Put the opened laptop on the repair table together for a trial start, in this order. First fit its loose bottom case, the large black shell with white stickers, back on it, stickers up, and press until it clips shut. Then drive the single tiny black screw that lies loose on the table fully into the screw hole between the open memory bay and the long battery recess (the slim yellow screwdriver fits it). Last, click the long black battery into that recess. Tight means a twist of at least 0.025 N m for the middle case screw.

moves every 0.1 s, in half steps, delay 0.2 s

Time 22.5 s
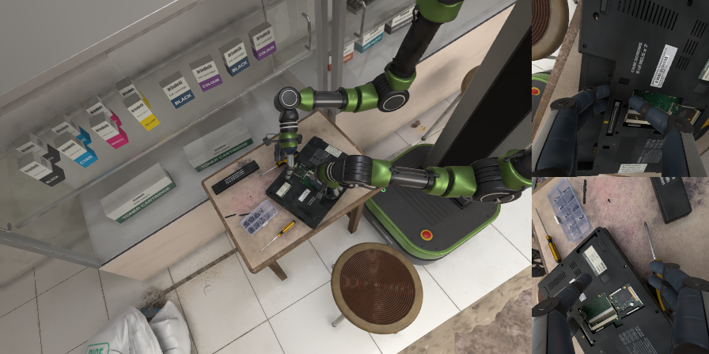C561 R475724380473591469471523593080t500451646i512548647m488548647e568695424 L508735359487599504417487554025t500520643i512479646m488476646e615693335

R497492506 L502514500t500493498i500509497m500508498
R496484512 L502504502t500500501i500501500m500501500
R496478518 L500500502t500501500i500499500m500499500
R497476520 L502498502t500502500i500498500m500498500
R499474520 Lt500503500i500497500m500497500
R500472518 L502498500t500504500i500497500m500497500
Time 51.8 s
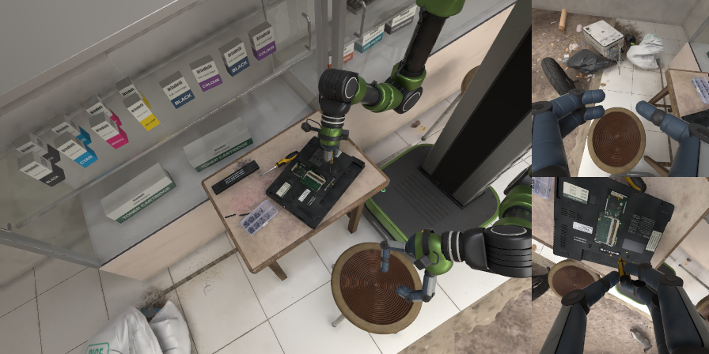C561 R515694370501600506533494594001t500492645i512513646m488506646e576692419 L537682274434564461449499586038t500528629i512473630m488473630e638693327

Re522464515 L502462502e500462500
Re522462515 L502458502e500460500
Re524458515 L502456500e498456500
Re524456515 L502454500e498454500
Re524454515 L500452500e498452500
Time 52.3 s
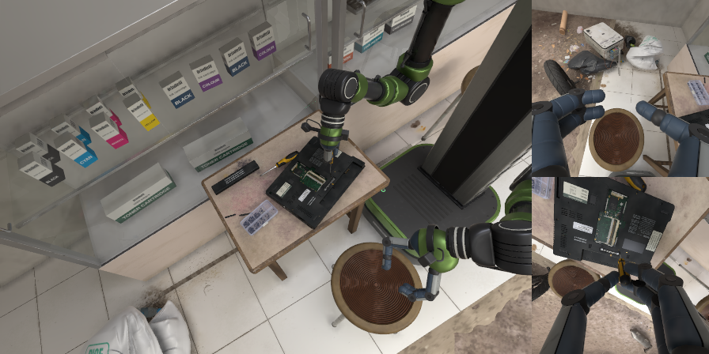C561 R515694370501600506533494594001t500492645i512513646m488506646e581684423 L537674274434564461449500586038t500528629i512473630m488473630e638684327

Re524450515 L500450502e498450500
Re524448515 L502446502e500448500
Re522446515 L502444502e500446500
Re520446513 L502444500e500446500
Re520446513 L502442500e498446498
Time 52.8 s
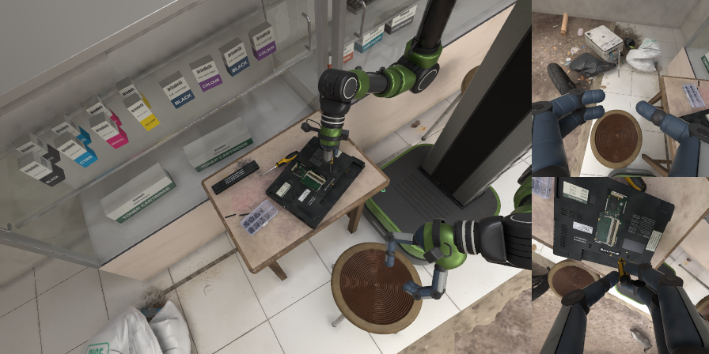C561 R515694370501600506533494594001t500492645i512513646m488506646e585676425 L537665274434564461449500586038t500528629i512473630m488473630e638676327

Re518446513 L502442500e496446497
Re517446510 L502440500e496446497
Re515446510 L502438502e497446496
Re515446510 L502436502e495446495
Re513446508 L502440502e496446497
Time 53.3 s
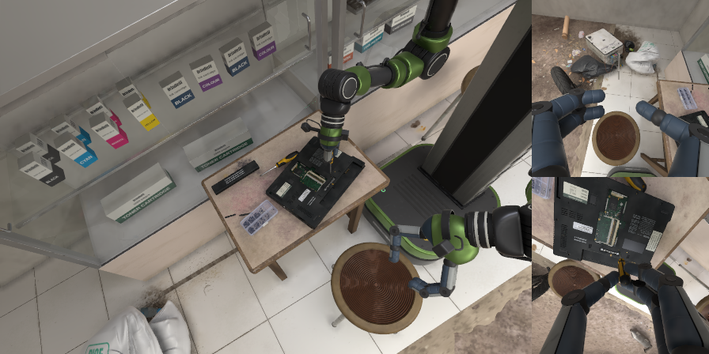C561 R515694370501600506533494594001t500492645i512513646m488506646e590663428 L537652274434564461449500586038t500528629i512473630m488473630e638663327

Re511446508 L502442500e498446498
Re509446507 L502446500e500446500
Re509446505 L502444500e498446500
Re507446505 L502446502e500446500
Re505446505 L502446502e500446500
